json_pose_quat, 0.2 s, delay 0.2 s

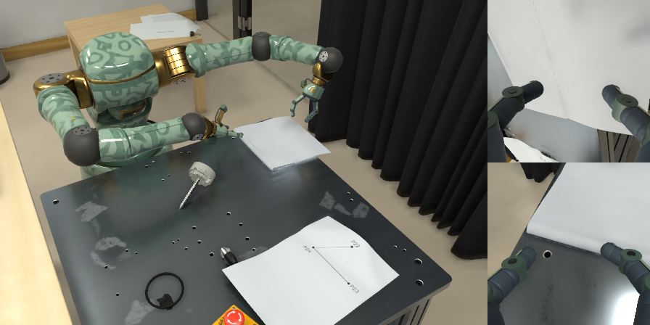R 349 224 48, -29 80 -53, 94 35 1, 40, tips 0 -26 97, 0 25 97. L 391 413 57, 7 -55 -83, 27 81 -52, 36, tips 0 26 96, 0 -21 97. Camera 1238 -247 761, -67 38 -63, 50 87 0
{"right": {"position": [0.349, 0.224, 0.048], "rotation": [0.395, -0.499, -0.719, -0.279], "gripper": 0.040, "thumb": [0.000, -0.026, 0.097], "index": [0.000, 0.025, 0.097]}, "left": {"position": [0.391, 0.413, 0.057], "rotation": [0.071, 0.119, 0.949, -0.283], "gripper": 0.036, "thumb": [0.000, 0.026, 0.096], "index": [0.000, -0.021, 0.097]}}

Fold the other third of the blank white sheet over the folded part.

{"right": {"position": [0.331, 0.274, 0.018], "rotation": [0.395, -0.500, -0.719, -0.279], "gripper": 0.039, "thumb": [0.000, -0.025, 0.096]}, "left": {"position": [0.398, 0.461, 0.026], "rotation": [0.072, -0.026, 0.891, -0.447], "gripper": 0.039, "thumb": [0.000, 0.025, 0.097], "index": [0.000, -0.025, 0.097]}}
